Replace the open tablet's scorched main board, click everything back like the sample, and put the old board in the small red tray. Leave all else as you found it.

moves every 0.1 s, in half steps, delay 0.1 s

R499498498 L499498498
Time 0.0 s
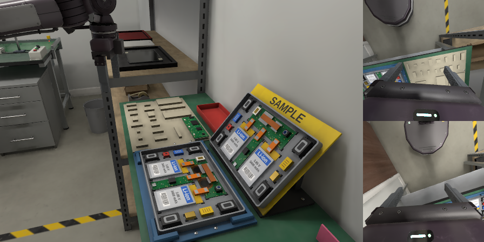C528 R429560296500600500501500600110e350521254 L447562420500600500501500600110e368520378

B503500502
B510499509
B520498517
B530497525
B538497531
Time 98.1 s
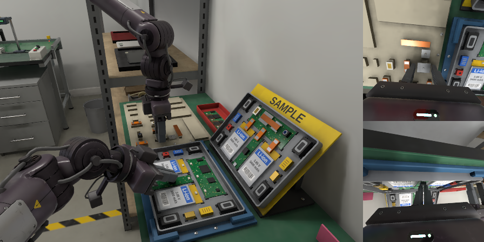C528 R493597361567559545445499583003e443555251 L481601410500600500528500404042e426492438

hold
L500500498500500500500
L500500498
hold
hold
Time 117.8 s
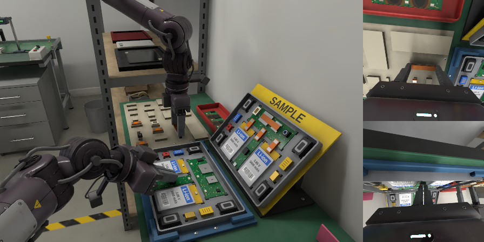C528 R493597361567559545445499583003e443555251 L495599419500600500528500404065e432492434

L507472477
L514478458
L521484439
L529490421e541498465
L532496409e550502454
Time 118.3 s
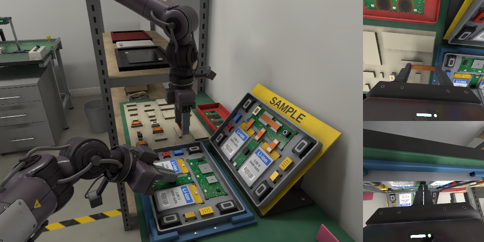C528 R493597361567559545445499583003e443556251 L499593406500600500528500404065e438490429

L536498402e552508446
L536500402e551508440
L535500405
L534500409
L528500418
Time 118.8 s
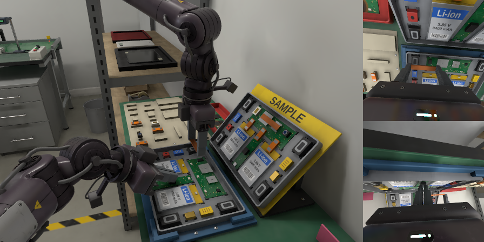C528 R493597361567559545445499583003e443556251 L509593380499600500528500404065e451492413

L522500433
L519502447
L515504460
L510504476
L503506488
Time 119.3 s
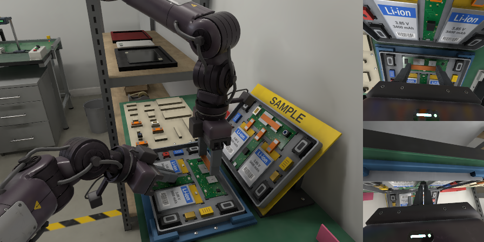C528 R493597361567559545445499583003e443556251 L514594367500600500528500404065e457494402

hold
hold
hold
L500500500
L500502500
L500510500
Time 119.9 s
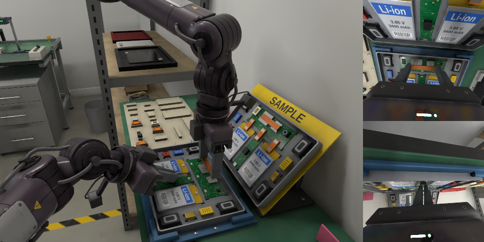C528 R493597361567559545445499583003e443556251 L514595366500600500528500404065e457495401

L500518502
L500518502
L500512500
L498508500
L498508501
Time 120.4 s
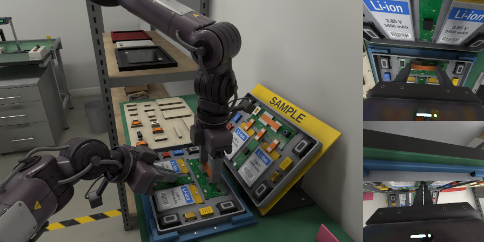C528 R493597361567559545445499583003e443556251 L514598366500600500528500404065e457497400

L498512501
L500516500
L500524500
L500530500
L500534502
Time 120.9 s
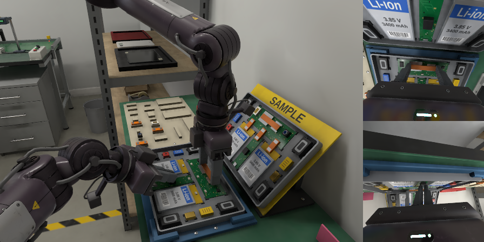C528 R493597361567559545445499583003e443556251 L514599366500600500528500404065e457498399

L498538501
L498538501500500500500
L498532501
L498522501
L498510501
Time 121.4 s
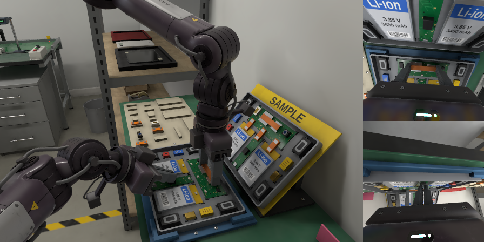C528 R493597361567559545445499583003e443556251 L514600366500600501528501404065e457498399

L498502501
L498494500
hold
L498494500
hold
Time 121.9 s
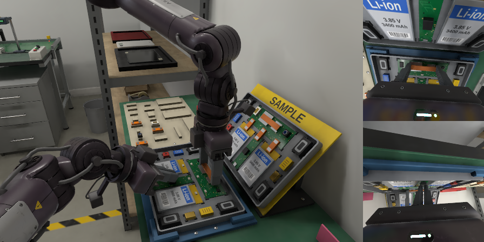C528 R493597361567559545445499583003e443556251 L514599366500600500528500404065e457497400

hold
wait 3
L498502501
L497502503
hold
hold
